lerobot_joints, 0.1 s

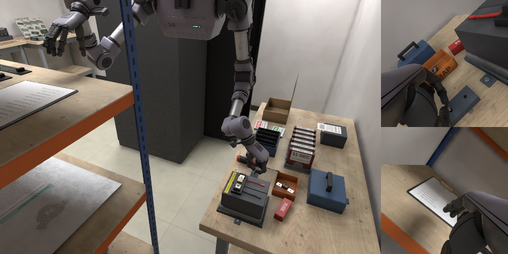R joints 38 23 123 -155 106 -170, 536 -224 543, 26 -1 -97, 97 5 26, 96, tips 15 -12 123, 26 105 124, 5 106 125, -16 106 122, -40 102 103. L joints -19 9 84 -32 -63 95, 283 430 29, 0 0 -100, -21 -98 0, 0, tips 15 -36 108, 21 -54 110, 5 -43 68, -11 -40 60, -27 -38 54. Torso joints 749. Base. Camera 1144 476 755, -79 -33 -52, -39 92 0
{"right_j1.pos": 38.4, "right_j2.pos": 23.1, "right_j3.pos": 122.8, "right_j4.pos": -155.2, "right_j5.pos": 106.5, "right_j6.pos": -169.8, "right_grip.pos": 100, "right_thumb_x.pos": 15.0, "right_thumb_y.pos": -12.0, "right_thumb_z.pos": 123.1, "right_index_x.pos": 25.9, "right_index_y.pos": 105.4, "right_index_z.pos": 124.4, "right_middle_x.pos": 5.0, "right_middle_y.pos": 106.3, "right_middle_z.pos": 125.3, "right_ring_x.pos": -16.1, "right_ring_y.pos": 106.2, "right_ring_z.pos": 121.7, "right_little_x.pos": -39.7, "right_little_y.pos": 102.0, "right_little_z.pos": 103.2, "left_j1.pos": -18.6, "left_j2.pos": 8.6, "left_j3.pos": 84.4, "left_j4.pos": -32.4, "left_j5.pos": -63.1, "left_j6.pos": 95.2, "left_grip.pos": 0, "left_thumb_x.pos": 14.7, "left_thumb_y.pos": -36.3, "left_thumb_z.pos": 108.2, "left_index_x.pos": 21.5, "left_index_y.pos": -53.8, "left_index_z.pos": 109.7, "left_middle_x.pos": 5.0, "left_middle_y.pos": -43.2, "left_middle_z.pos": 68.0, "left_ring_x.pos": -11.4, "left_ring_y.pos": -40.4, "left_ring_z.pos": 60.5, "left_little_x.pos": -27.2, "left_little_y.pos": -37.8, "left_little_z.pos": 54.4, "t1.pos": 748.9, "forward.pos": 0.0, "left.pos": 0.0, "turn_left.pos": 0.0}

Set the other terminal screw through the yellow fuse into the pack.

{"right_j1.pos": 38.4, "right_j2.pos": 23.1, "right_j3.pos": 122.7, "right_j4.pos": -155.3, "right_j5.pos": 106.4, "right_j6.pos": -169.8, "right_grip.pos": 100, "right_thumb_x.pos": 15.0, "right_thumb_y.pos": -12.0, "right_thumb_z.pos": 123.1, "right_index_x.pos": 25.9, "right_index_y.pos": 105.4, "right_index_z.pos": 124.4, "right_middle_x.pos": 5.0, "right_middle_y.pos": 106.3, "right_middle_z.pos": 125.3, "right_ring_x.pos": -16.1, "right_ring_y.pos": 106.2, "right_ring_z.pos": 121.8, "right_little_x.pos": -39.7, "right_little_y.pos": 102.0, "right_little_z.pos": 103.2, "left_j1.pos": -15.7, "left_j2.pos": 7.8, "left_j3.pos": 88.5, "left_j4.pos": -31.3, "left_j5.pos": -71.7, "left_j6.pos": 94.8, "left_grip.pos": 0, "left_thumb_x.pos": 16.7, "left_thumb_y.pos": -43.3, "left_thumb_z.pos": 105.2, "left_index_x.pos": 20.5, "left_index_y.pos": -47.8, "left_index_z.pos": 106.3, "left_middle_x.pos": 5.0, "left_middle_y.pos": -43.2, "left_middle_z.pos": 65.8, "left_ring_x.pos": -11.4, "left_ring_y.pos": -41.4, "left_ring_z.pos": 58.1, "left_little_x.pos": -27.2, "left_little_y.pos": -38.8, "left_little_z.pos": 53.0, "t1.pos": 748.9, "forward.pos": -0.1, "left.pos": 0.0, "turn_left.pos": 0.0}
